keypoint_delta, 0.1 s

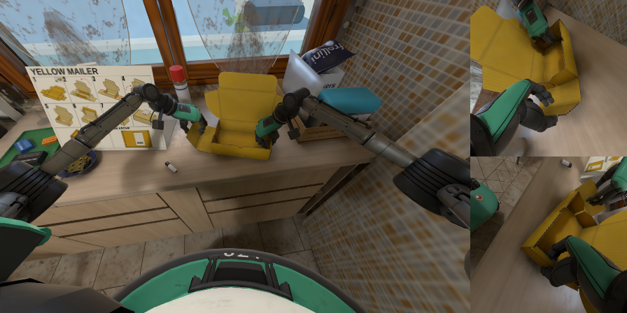R 135 468 431, 31 94 17, -95 30 10, 4, tips 18 36 123, 22 55 122, 7 55 121, -10 44 56, -22 42 50. L -161 439 466, -5 98 17, -96 0 -27, 25, tips 15 -26 125, 24 -66 126, 6 -66 125, -10 -41 66, -21 -39 59. Base. Head 3 50. Camera 494, 0 79 61, 100 0 0

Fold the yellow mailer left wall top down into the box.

R501512501498500498507498497t502535481i499488495m499490496r500500500l501500501 L511499500524501507476501494t503474490i498511496m499509495r500500497l500500497 B500500500
